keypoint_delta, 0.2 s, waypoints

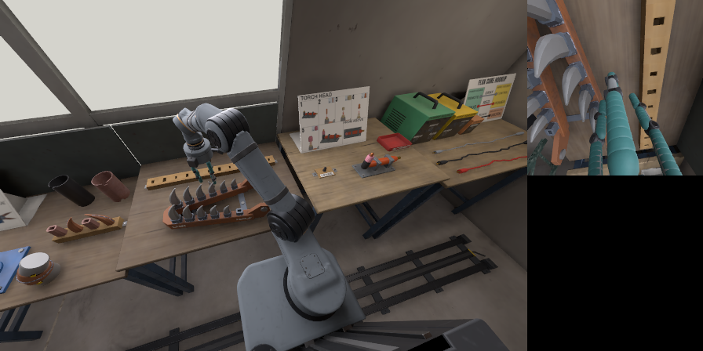R -258 636 528, 0 100 0, -78 0 63, 60. Base. Camera 729, 0 76 65, 100 0 0

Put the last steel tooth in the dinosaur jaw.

R501503499498502501498500501 B500500500
